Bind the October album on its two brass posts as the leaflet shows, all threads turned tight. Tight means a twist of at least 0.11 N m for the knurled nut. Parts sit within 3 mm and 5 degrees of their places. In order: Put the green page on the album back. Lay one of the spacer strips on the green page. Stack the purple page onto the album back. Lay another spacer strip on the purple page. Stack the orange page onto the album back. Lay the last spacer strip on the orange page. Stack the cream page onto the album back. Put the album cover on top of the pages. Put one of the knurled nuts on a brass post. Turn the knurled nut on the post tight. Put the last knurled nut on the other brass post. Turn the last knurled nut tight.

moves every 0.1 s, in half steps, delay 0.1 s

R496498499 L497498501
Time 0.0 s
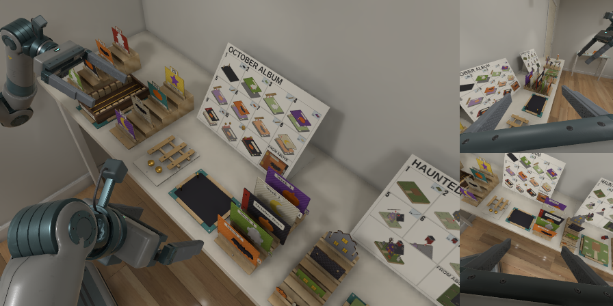C551 R479646320534584543586491449128e449603208 L431650419586531460465481408128e331702453

R496492499 L497492501
R498478499e499476502 L497478501e502482501
R497458501e499456502 L496460499e502464501
R497442501e499440502 L496444499e502448501
R496438501e499436502 L496440499e500442500
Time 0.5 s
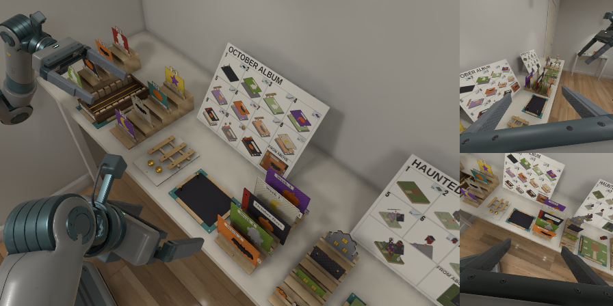C551 R479642320534584543586491449128e449601208 L431646419586531460465481408128e332700453

R496446499e502442501 L496446501e495446496
R496462499 L497462501e495462496
hold
hold
hold
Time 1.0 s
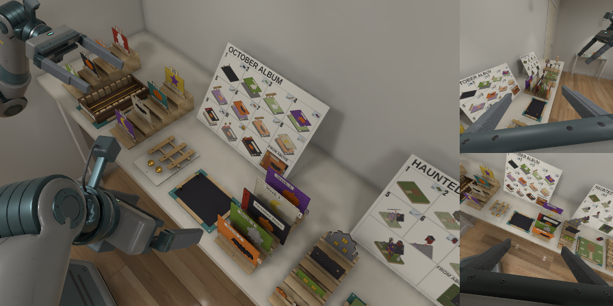C551 R479635320534584543586491449128e449592208 L431638419586531460465481408128e331691453

hold
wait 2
B502496501
B505488504
B510476507
B515464510
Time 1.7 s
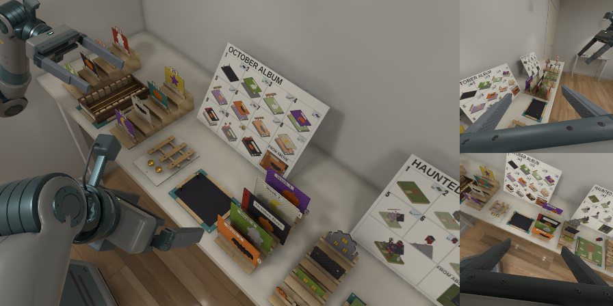C551 R480634320534584543586491449128e452592207 L432638419587530461465481408128e333690452

B520454513
B523447516
B525442517
B526439518
B526439518
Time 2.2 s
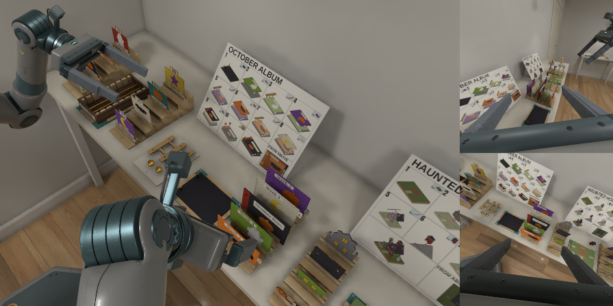C551 R504634315532584545588491454128e480591201 L451638411588531465470481407128e349690439

B526441518
B524444516
B522450515
B518458512
B513468509
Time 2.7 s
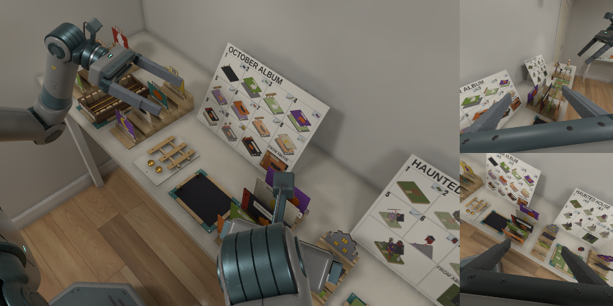C551 R534635309529584547591492459128e517591194 L475638402590531470475481405128e371690425

B508479506
hold
hold
hold
hold
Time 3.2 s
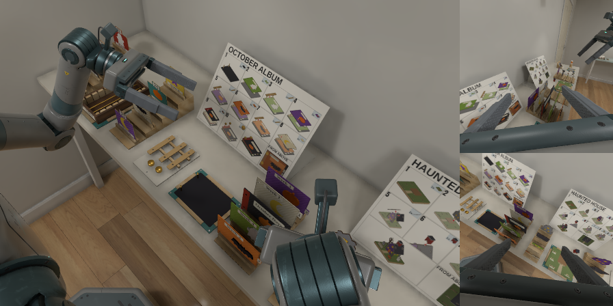C551 R543634308528584547592492461128e528591193 L482638399591531472477481404128e378691420

hold
hold
hold
hold
hold
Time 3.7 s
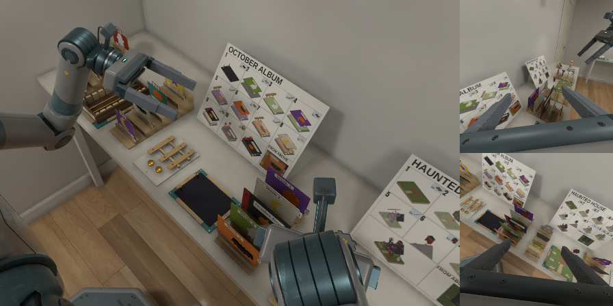C551 R543635308528584547592492461128e528592193 L482638400591531472477481404128e378690420

hold
hold
hold
hold
R499500497
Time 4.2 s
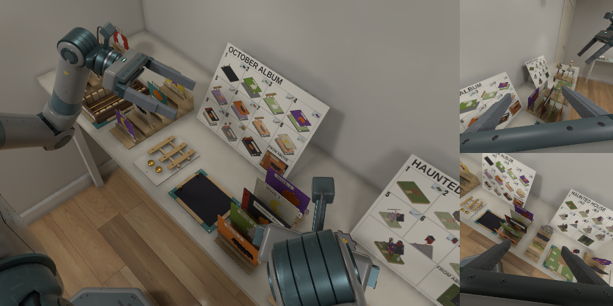C551 R542634308528584547592491461128e528592193 L482638400591531472477481404128e378690420

R505504497500496500500
R512510496499494502500
R518518496499490504500e509546499
R525526495498486506500e511558499
R528536499500480506500e512574502
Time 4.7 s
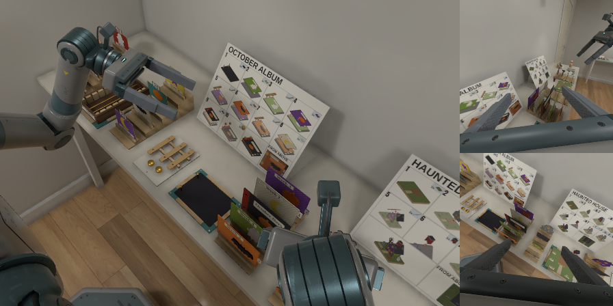C551 R544635308527584548592492463128e529597193 L482638400591531472477481404128e378690420

R528546503499474508500e515592507
R526556511501468509500e519604519
R521566520501462511500e525612533
R513574530501456511500e529618547
R505578544501450509500
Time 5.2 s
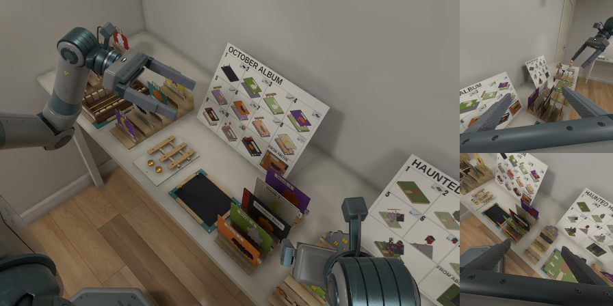C551 R550645309512585551598498480128e532615195 L482638400591531472477481404128e378690420

R494578557504444508500
R483576570506438506500e536616590
R471572581507436504500e536608602
R463566587509434505500e535594611
R458558589509434503500e533582616
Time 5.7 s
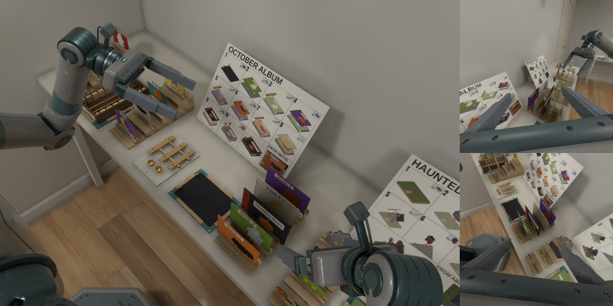C551 R550661320487584553598504518128e538637209 L482638400591531472477481404128e378690420

R454550588510436501500e530568613
R452540583511442499500e525554609
R454532575509448499500e522542600
R458524564509456499500e516532585
R465516549507464498500e513522570
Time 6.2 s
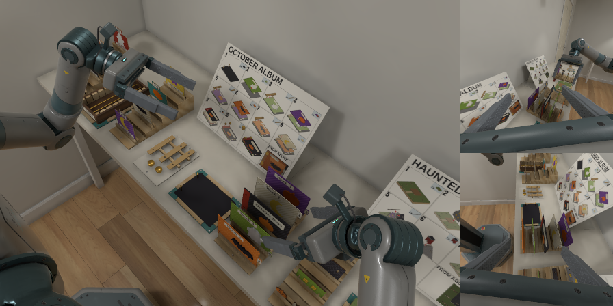C551 R542671337464580548582503557128e544651230 L482638400591531472477481404128e378690420

R474510536505474497500
R482504522
R490500511503492499500
hold
hold
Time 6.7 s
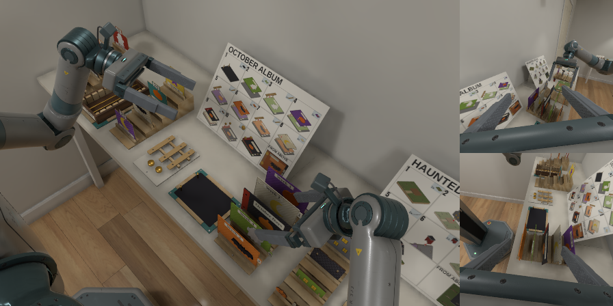C551 R537673344457579543571500570128e546654239 L482638400591531472477481404128e378690420

hold
hold
hold
R496498499
R494496498
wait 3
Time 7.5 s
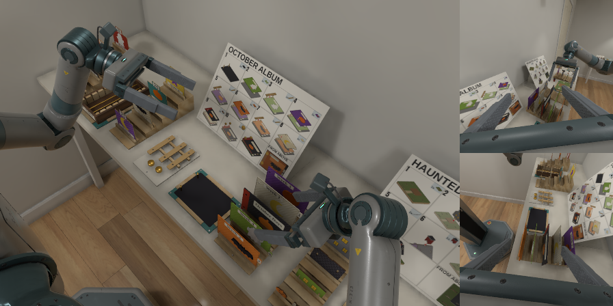C551 R537673344457579544571500571128e546654239 L482638400591531472477481404128e378690420

hold
R498500499500500500460 L492508504502502501500
R498504499500500500460 L486520510505506504500
R496510499500500500460 L477544520510514508500
R496514501500500500460 L465566529513520511500
R496522501500500500461 L455592540518526514500
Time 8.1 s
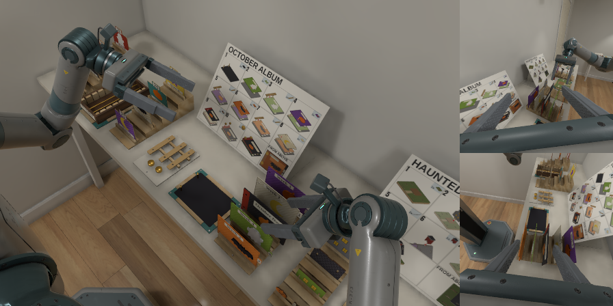C551 R537674344456579544571500571069e545654239 L481641401590533470475483405128e375690421

R497528501 L446608548522530518500
R498534499 L442618555525534521500e426486514
R498540499 L439624556524536523500e436482515
R498542499 L437626557526536523500e446480516
R498544499 L437626557526536523500e454478519
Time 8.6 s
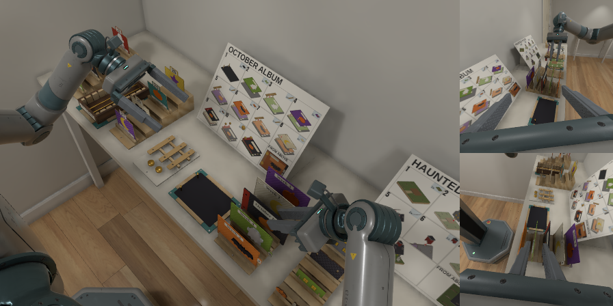C551 R537679344456579544571500571030e544656238 L471661410578548459458492410128e360689423

R498540499 L437626557527536521500e462478519
R496538499 L437624557527536521500e470476520
R498530499 L440614554525534521500e479478518
R498526499 L446600548521530520500
R498518499 L458576539516522514500
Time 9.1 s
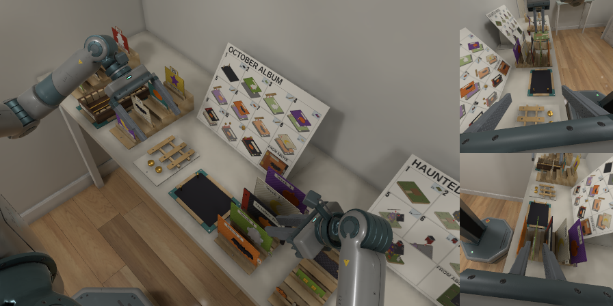C551 R536688344456579543571500571030e542659237 L460686421559565452437499422128e352685426

R498512499 L470554526511516510500
L482532515508508507500
R499502497
hold
hold
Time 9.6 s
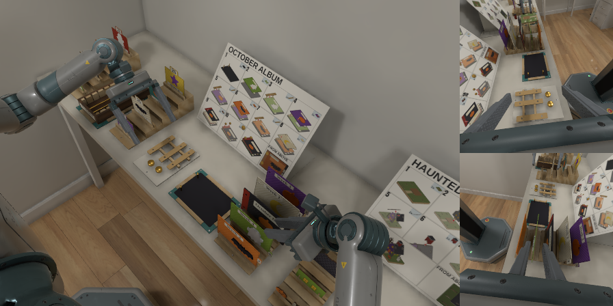C551 R536690344456579544571500571030e542660236 L454697426548573451429500429128e351683428

hold
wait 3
L496496499
hold
hold
hold
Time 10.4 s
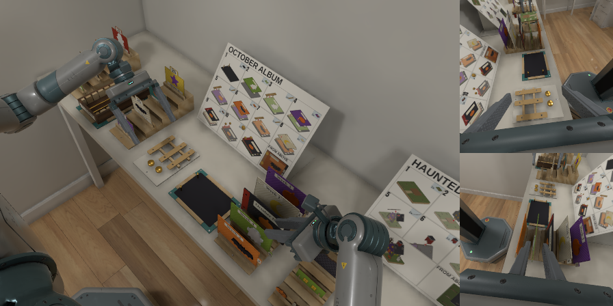C551 R537691344456579543571500571030e541660236 L454696427548573452429500429128e350682428

R498504499500502500500 L508504488
R496510499 L523510474
R496522499 L546524450
R494530498 L565534431
R494536498 L581542415e569544464
R494540500 L588546405e577546458
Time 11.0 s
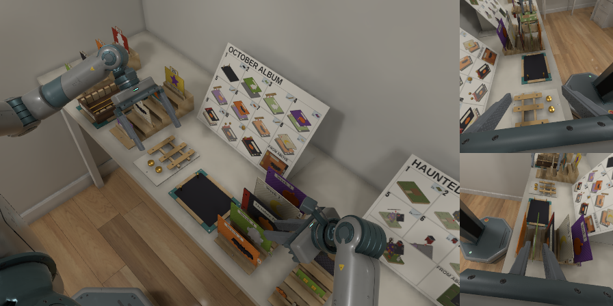C551 R536693344457579544571500570030e541662236 L460700421548573452429500429128e354685426

R493540502 L594546400501502498500e583548454
R493538502 L594548400e581544451
R492532504 L591546402e582540449
R495526503 L588544407
R495520503 L570536422
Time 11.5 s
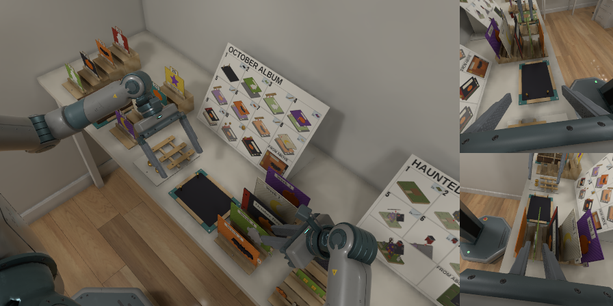C551 R535701344457579544571500570030e539665235 L478709403548573451429500430128e369694417

R496512501 L552526444
R496506501 L530514468
L514506484
hold
hold
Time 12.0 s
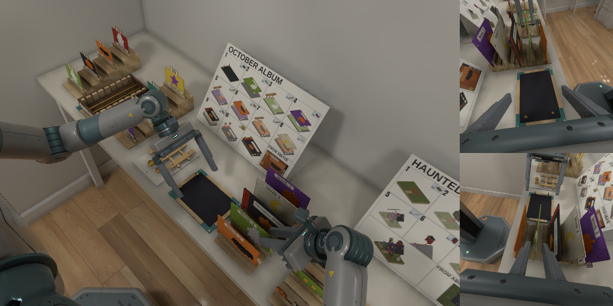C551 R535704344456579544571500570030e538666235 L488714392548573452429500430128e378698412

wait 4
L496498501
L495498503
hold
hold
hold
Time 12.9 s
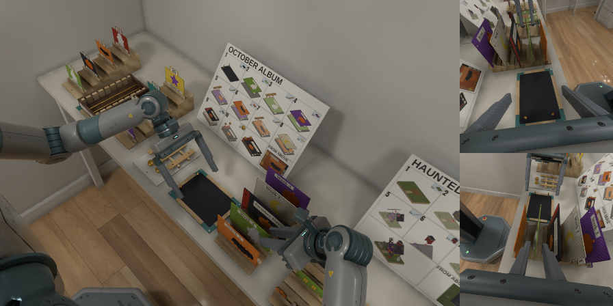C551 R535704345457579544571500570030e538666235 L488715392548573452429500430128e378698411

hold
R498498499500500500470
hold
hold
hold
R496492501 L496490501
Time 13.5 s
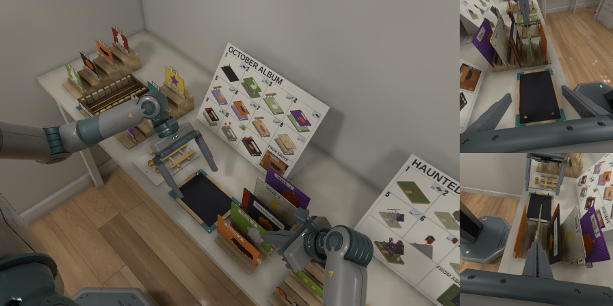C551 R535704345457579544571500570002e538666235 L488715392548573452429500430128e378698412

R496484501 L492478506
R492466504 L486456510501502498500
R488442511497502501500 L480432517504504495500
R478418522494502504500 L474416521509508486500e493478529
R465398537493504508500 L472410522514514477500
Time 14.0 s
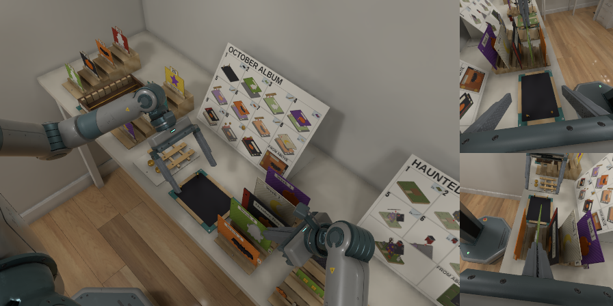C551 R534699345457579544572501570002e539665236 L486708393549573452428502431128e378696414

R454388550491506510500 L472412520516518470500
R447384558490508511500 L473414517519520466500
R445394560487508515500 L475416517522522465500
R443412557485512520500 L476418515523522463500
R447436552483516526500 L474418515523524463500
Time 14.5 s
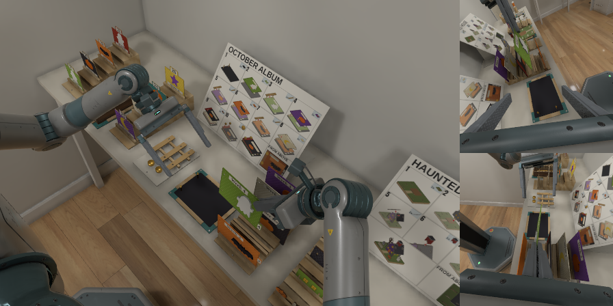C551 R526678355453578540574511566002e545660249 L482691397557568454423525441128e373692419

R449460546481520532500 L475418513523524463500e473486517
R452478543481522534500 L475418513523522463500
R452488543479522537500 L475418513523522463500
R454492544479524537500 L475420511523522463500
R452492543479524537500 L477420511523522463500
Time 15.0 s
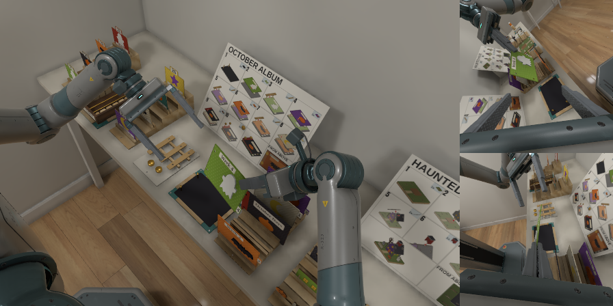C551 R516672365442572537577535553002e546659263 L477676400566560455425552459128e367688423

R452492543479524537500 L489436501519520466500
R453492541479524537500 L508460488515518473500
R457492541480524535500 L536492468511512480500
R460492537481522534500 L562524451
R466494533484520529500 L575542445e562538457
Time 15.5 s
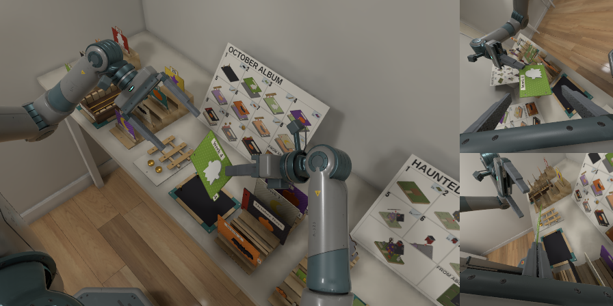C551 R508671373431562538572560533002e544663270 L478667399571552453433570475128e366687425

R475494523489514522500 L574548447
R485496514 L560542459
L540530473
R493498502499502502500 L523518487
hold
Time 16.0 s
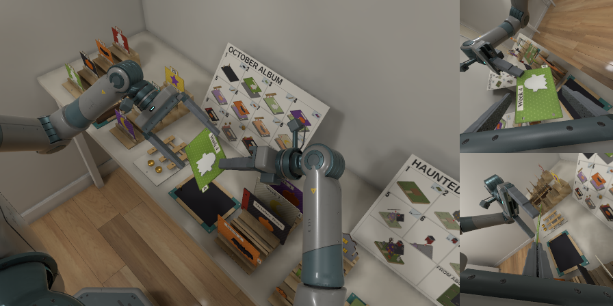C551 R504670377427556539567570524002e542666273 L491675390572551453433571476128e376693418

hold
hold
R499498497
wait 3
L499498497500500500477
hold
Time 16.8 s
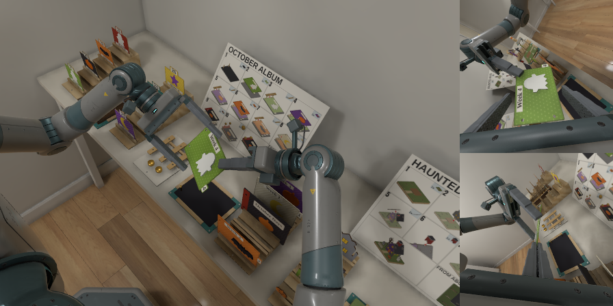C551 R504670377427556540567571523002e542666273 L492676390572552453434571476128e377694417

hold
hold
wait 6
R498498499500500500529
hold
hold
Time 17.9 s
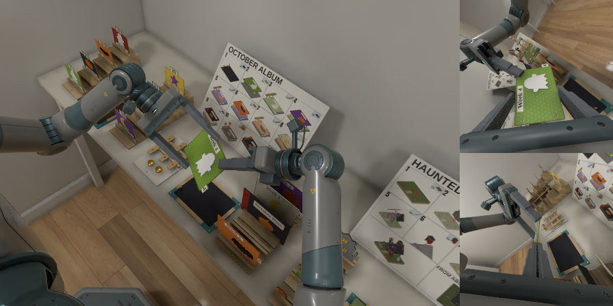C551 R504670377427556539567571524009e542666273 L492676390572552453434571475109e377694417

hold
R503494497
R514486490
R533476482501498498500 L498502499499500502500
R557470473504496495500 L498508499496496505500
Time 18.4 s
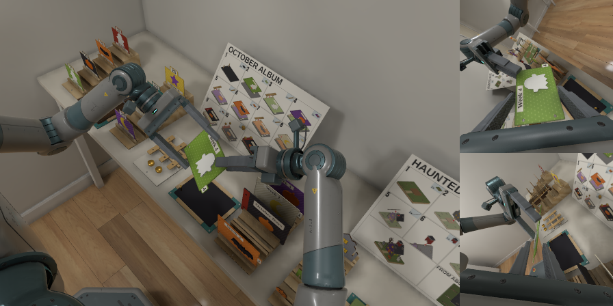C551 R505669376427556539567571523031e542666273 L492676390572552453433571476109e377694417

R579474471509492486500 L496522499492492512500
R593490474514486477500 L496538501487486521500
R597508479518482470500 L494552500482480530500
R599522486522478465500 L493560502480476535500
R601530489523478461500 L491566501477474537500e508512484
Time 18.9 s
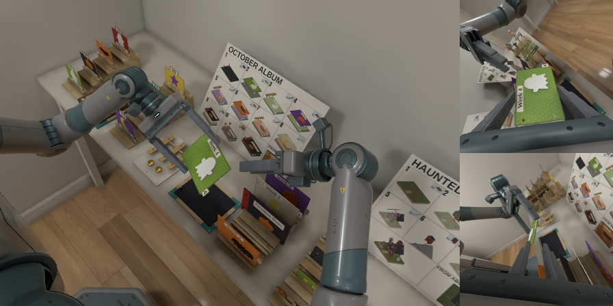C551 R521667372431561538572560534031e546660271 L491682390569556455428560465109e377694416

R602532490523476461500 L491566501477474539500e510512482
R602532490524476459500 L491566501477474539500e511512480
R602532490524476459500 L491566501477474539500e512510483
R602532490524476459500 L491568503477474539500
R602530490524476459500 L491568501477474539500
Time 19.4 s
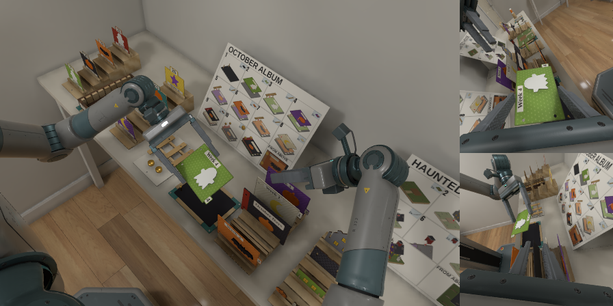C551 R541674370442571539577534554031e548655271 L490695391561566456424534445109e378697413

R600532491523476461500 L492572499477476537500
R595536493523478463500 L494578498478480535500
R578548498519482468500 L497582495480486529500
R554564503514486475500 L500580494484490522500e512514477
R527578509510492482500 L502568494489494515500e509514478
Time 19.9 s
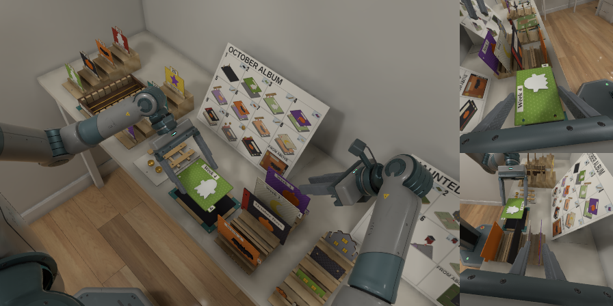C551 R559680369452577542573508567031e549653270 L489709391552572454427508432109e380698410

R507586511 L499548496
R494578511502498494500 L498528499
R491560510
R490540505
hold
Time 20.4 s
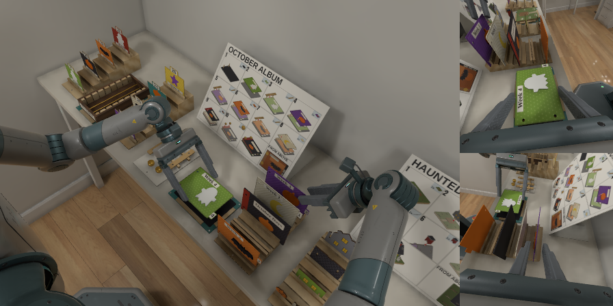C551 R562696371456579544571500571031e546658270 L490719390548573452429500430109e380701407

hold
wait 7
L497498501
L497502501
L497506501
L497508501
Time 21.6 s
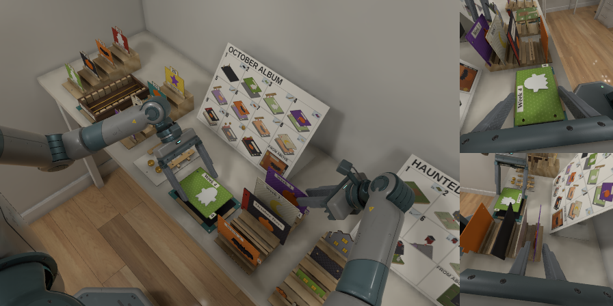C551 R561698371457579544571500571031e546659270 L490719390548573452429500430109e380701407

L498512499
L498512499
L498514499
L498512499
L498512499
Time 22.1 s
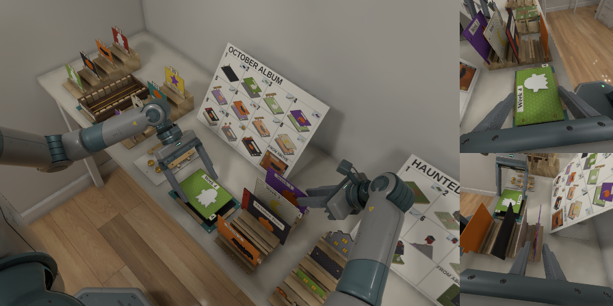C551 R562698371457579544571500571031e546659270 L490721390548573452429500430109e379701406

L498512499
L498512499
L498514499
L498512499
L497512501
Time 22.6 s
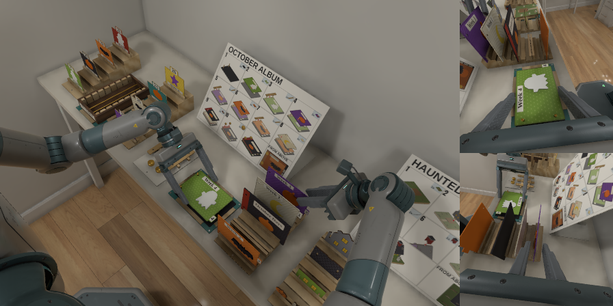C551 R562698371457579544571500571031e546659270 L490724390548573451429500430109e379702405

L497508501
hold
hold
hold
hold
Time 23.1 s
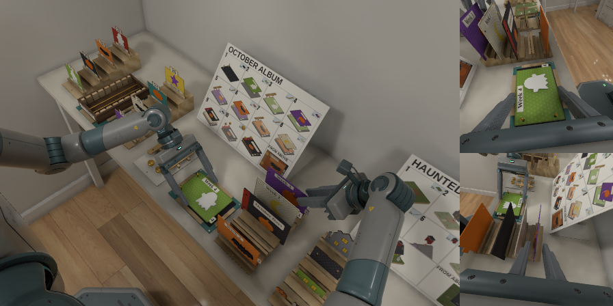C551 R561698371457579544571500571031e546659270 L490726390548573452429500430109e378702405

L498498499500500500512
hold
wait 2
L498492499
L498480499
L493464508
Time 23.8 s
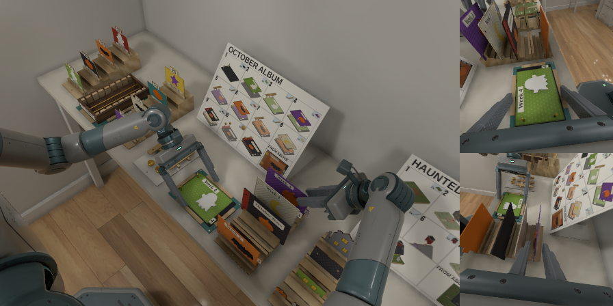C551 R561698371457579544571500571031e546659270 L490726390548573452429500430121e378702405

L484450522502500501500e507484523
L472446546503500503500e499476535
L460452569506500506500e491470546
L449464591508500507500e482462555
L443474603508500509500e473460556
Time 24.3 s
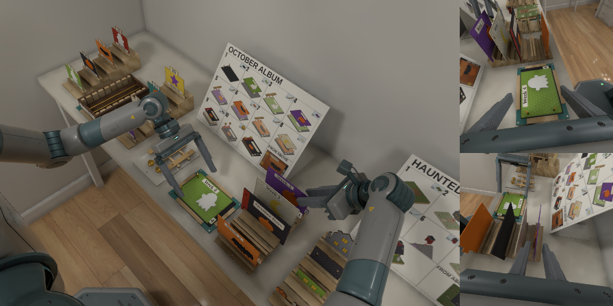C551 R562698371457579544571500571031e546659270 L487718396547575453429500430121e378699410

L440486606508500509500e470460553
L443496601508500509500e470464547
L452506587508500507500e474472536
R498498499 L464510564
L475510542
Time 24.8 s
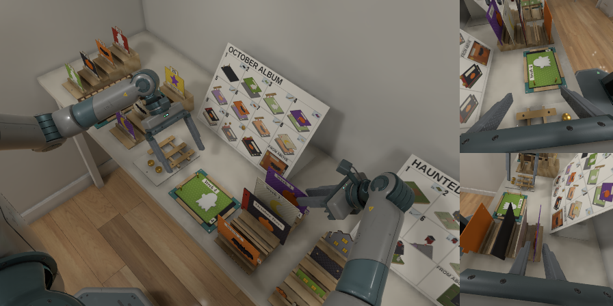C551 R561698371457579544571500571031e546659270 L477715415543579457429500430121e372692420

hold
hold
hold
hold
hold
hold
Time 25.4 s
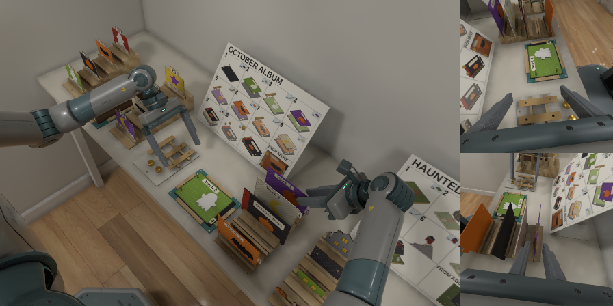C551 R561698371457579544571500571031e546659270 L474717421542581458429500430121e370690421

hold
L499498497
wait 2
L499510497
L498524499
L500536500
L500540500
L500536500
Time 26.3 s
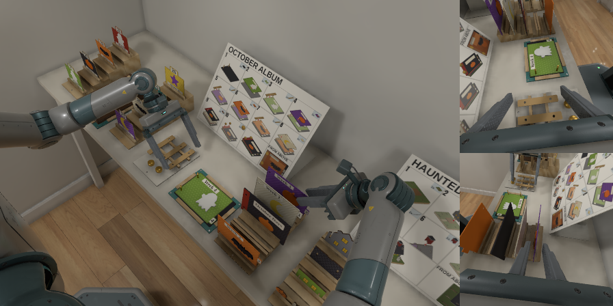C551 R561698371457579544571500571031e546659270 L474720421542581458429500430121e369691420

L499526497
hold
L498506499
hold
hold
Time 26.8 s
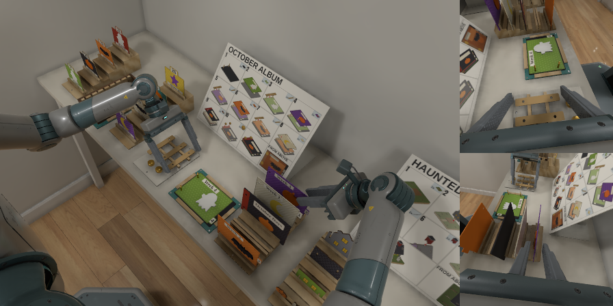C551 R561698371457579544571500571031e546659270 L474725421542581458429500430121e369692419

hold
L498498499502500501484
hold
hold
L498498499500500500500
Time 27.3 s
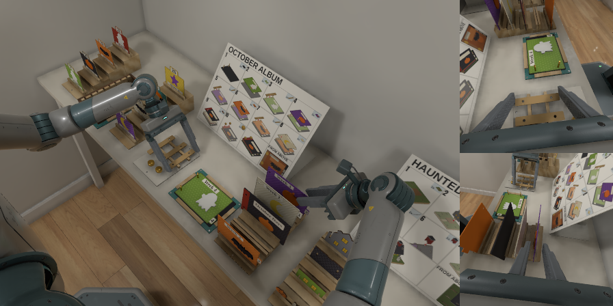C551 R561698371457579544571500571031e546659270 L474725421542581458429500430109e369692419

L498496499
L499488497
L500476494
L505462478
L510452457e522502497
L520452427
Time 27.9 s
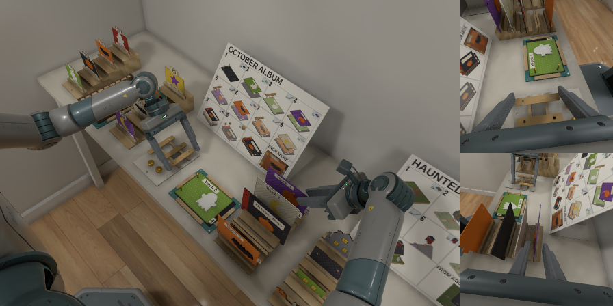C551 R561698371457579544571500571031e546659270 L474721419542581459429500430109e369692420

L527460406
L534474397
L534488402
L529502425
L521512448e526518473
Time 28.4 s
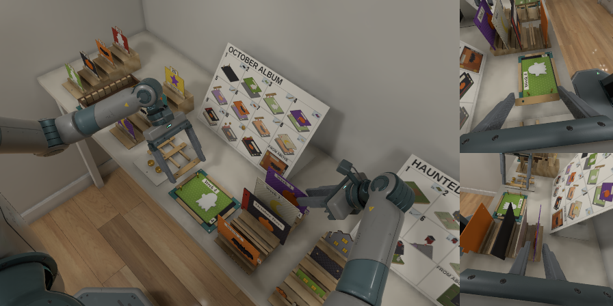C551 R562698371457579544571500571031e546659270 L480716404541581459429501430109e375694416

L513516473
L506514487
L501508496
hold
hold
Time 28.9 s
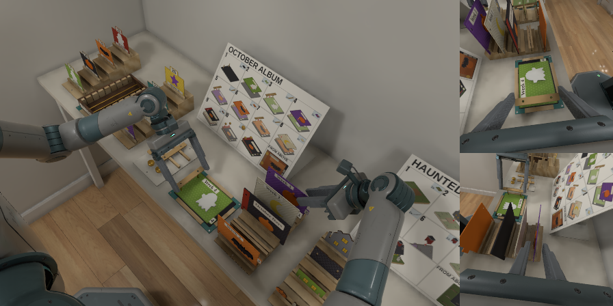C551 R562698371457579544571500571031e546659271 L483718397541581458429500430109e378697412

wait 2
L498500499
L496504501
L496508501
L496512501
L498512499
L498514499
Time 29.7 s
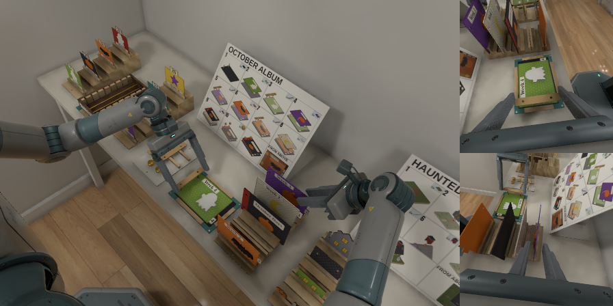C551 R562698371457579544571500571031e546659270 L483720397542581458429500430109e377697412

L498514499
L498514499
L498514499
L498514499
L498518499
